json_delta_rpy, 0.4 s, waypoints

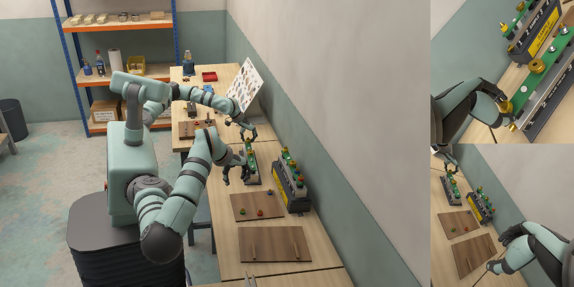R 348 -272 335, 0 0 -100, 98 17 0, 42, tips 13 12 105, 18 66 105, 3 67 105. L 602 275 96, -1 1 -100, -92 40 1, 26, tips 13 -20 105, 18 -60 106, 3 -58 105. Base. Camera 76 -1029 1002, 22 80 -55, 96 -27 -1

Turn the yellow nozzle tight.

{"right": {"position": {"x": 0.6, "y": -0.3, "z": -0.3}, "rotation": {"roll": 0.1, "pitch": -0.2, "yaw": -0.8}, "grip": 0.53, "thumb": {"thumb_x": 0.2, "thumb_y": -0.8, "thumb_z": -0.1}, "index": {"index_x": -0.1, "index_y": -0.8, "index_z": 0.2}, "middle": {"middle_x": -0.1, "middle_y": 0.4, "middle_z": 0.0}}, "left": {"position": {"x": 1.3, "y": -0.1, "z": 0.4}, "rotation": {"roll": -0.2, "pitch": -0.4, "yaw": 44.3}, "thumb": {"thumb_x": 0.1, "thumb_y": 0.7, "thumb_z": 0.0}, "index": {"index_x": 0.0, "index_y": 0.7, "index_z": 0.0}, "middle": {"middle_x": 0.0, "middle_y": -1.3, "middle_z": 0.5}}, "base": {"forward": -0.1, "left": -0.5, "turn_left": 0.0}}
